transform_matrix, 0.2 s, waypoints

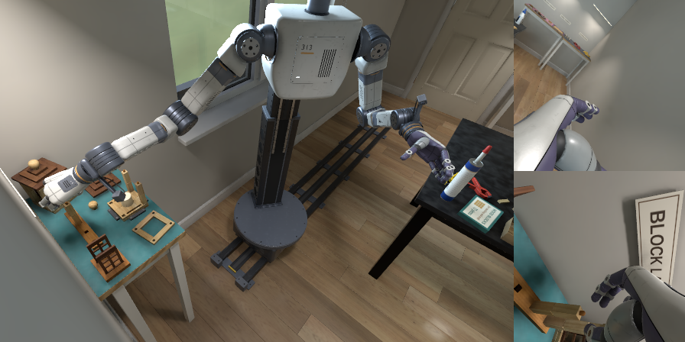R 345 -811 139, -47 -43 -77, 63 -77 5, 30, tips 15 24 125, 24 70 126, 6 70 126, -10 40 65, -21 39 59. L 528 206 319, 69 -71 -13, -72 -69 -1, 96, tips 15 12 123, 21 -106 124, 4 -106 125, -13 -107 122, -28 -104 102. Base. Camera 971 -423 815, -68 21 -70, 22 97 8
right matrix: 0.616 0.632 -0.471 0.345 0.462 -0.774 -0.434 -0.811 -0.639 0.049 -0.768 0.139; gripper: 0.030; thumb: 0.015 0.024 0.125; index: 0.024 0.070 0.126; middle: 0.006 0.070 0.126; ring: -0.010 0.040 0.065; little: -0.021 0.039 0.059
left matrix: 0.086 -0.720 0.689 0.528 -0.103 -0.694 -0.712 0.206 0.991 -0.010 -0.134 0.319; gripper: 0.096; thumb: 0.015 0.012 0.123; index: 0.021 -0.106 0.124; middle: 0.004 -0.106 0.125; ring: -0.013 -0.107 0.122; little: -0.028 -0.104 0.102
base: 0.000 0.000 0.000

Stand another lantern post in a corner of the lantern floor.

right matrix: 0.611 0.641 -0.465 0.346 0.464 -0.765 -0.447 -0.811 -0.642 0.058 -0.764 0.128; index: 0.024 0.069 0.126; middle: 0.007 0.070 0.126
